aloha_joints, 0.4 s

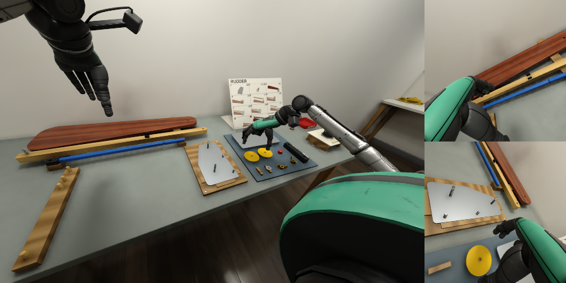R joints -28 69 51 100 96 -75 -37, 409 -506 98, 0 -1 -100, 87 49 -1, 84, tips 15 -3 125, 24 97 126, 6 97 125, -10 41 66, -21 39 60. L joints 107 10 -69 76 59 -97 59, 575 -38 292, 0 0 -100, -100 0 0, 96, tips 15 12 123, 21 -106 124, 4 -106 125, -13 -107 122, -28 -104 102. Torso joints 238. Base. Head -35 30. Camera 133 -52 446, 64 -50 -58, -57 -82 8
[1.861, 0.177, -1.206, 1.335, 1.038, -1.696, 1.034, 1.00, 0.015, 0.012, 0.123, 0.021, -0.106, 0.124, 0.004, -0.106, 0.125, -0.013, -0.107, 0.122, -0.028, -0.104, 0.102, -0.492, 1.198, 0.883, 1.741, 1.679, -1.315, -0.641, 0.88, 0.015, -0.003, 0.125, 0.024, 0.097, 0.126, 0.006, 0.097, 0.125, -0.010, 0.041, 0.066, -0.021, 0.039, 0.060, 0.238, 0.000, 0.000, 0.000, -0.611, 0.517]

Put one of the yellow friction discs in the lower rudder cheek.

[1.861, 0.176, -1.206, 1.334, 1.038, -1.696, 1.034, 1.00, 0.015, 0.012, 0.123, 0.021, -0.106, 0.124, 0.004, -0.106, 0.125, -0.013, -0.107, 0.122, -0.028, -0.104, 0.102, -0.475, 1.225, 0.805, 1.677, 1.726, -1.276, -0.753, 0.88, 0.015, -0.003, 0.125, 0.024, 0.096, 0.126, 0.006, 0.097, 0.125, -0.010, 0.041, 0.066, -0.021, 0.039, 0.060, 0.238, 0.000, 0.000, 0.000, -0.611, 0.517]
